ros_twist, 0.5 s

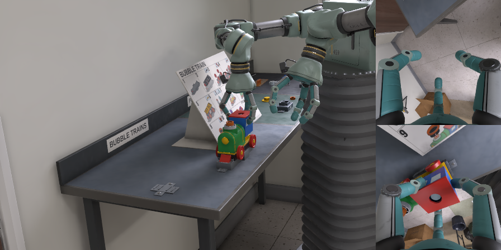R 475 1 116, 1 1 -100, -97 23 -1, 54, tips 0 -36 146, 29 17 146, -31 17 146. L 457 300 200, 45 8 -89, -62 -69 -37, 73, tips 0 45 147, 39 -22 146, -39 -22 147. Base. Camera 1044 1418 566, -25 -92 -29, -96 29 -7

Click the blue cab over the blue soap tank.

right_twist: {linear: {x: 0.001, y: 0.000, z: -0.030}, angular: {x: 0.00, y: 0.00, z: 0.00}}
right_gripper: {position: 0.040}
right_thumb: {thumb_x: 0.000, thumb_y: 0.000, thumb_z: 0.000}
right_index: {index_x: 0.000, index_y: 0.000, index_z: 0.000}
right_middle: {middle_x: 0.000, middle_y: 0.000, middle_z: 0.000}
left_twist: {linear: {x: 0.000, y: 0.000, z: 0.000}, angular: {x: 0.00, y: 0.00, z: 0.00}}
left_gripper: {position: 0.074}
left_thumb: {thumb_x: 0.000, thumb_y: 0.000, thumb_z: 0.000}
left_index: {index_x: 0.000, index_y: 0.000, index_z: 0.000}
left_middle: {middle_x: 0.000, middle_y: 0.000, middle_z: 0.000}
cmd_vel: {linear: {x: 0.000, y: 0.000}, angular: {z: 0.000}}
